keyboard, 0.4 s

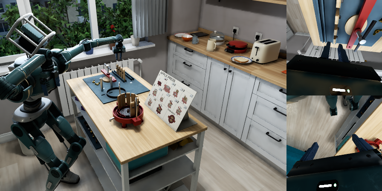R -533 640 1224, -1 100 0, 26 0 97, 110. L -236 786 2112, -11 96 27, -93 0 -37, 25. Base. Camera 1000, 0 49 87, 100 1 0

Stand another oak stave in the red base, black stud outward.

L> a19 f38 w33 i2 q7 j1
